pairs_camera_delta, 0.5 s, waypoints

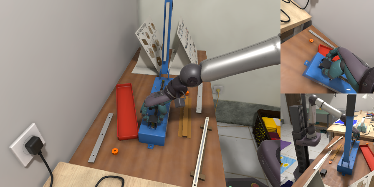R 52 102 700, 1 80 60, -97 -13 19, 28, tips 15 26 124, 24 69 125, 7 69 125, -10 43 56, -22 41 51. Base. Camera 596, -4 -81 -59

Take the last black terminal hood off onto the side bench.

position x=-1 y=-10 z=-10 grip=-15 thumb thumb_x=+3 thumb_y=+33 thumb_z=-14 index index_x=-2 index_y=-17 index_z=-5 middle middle_x=-1 middle_y=-19 middle_z=-8 ring ring_x=+0 ring_y=-1 ring_z=+1 little little_x=+1 little_y=-1 little_z=+1 | base forward=+0 left=+0 turn_left=+0.0
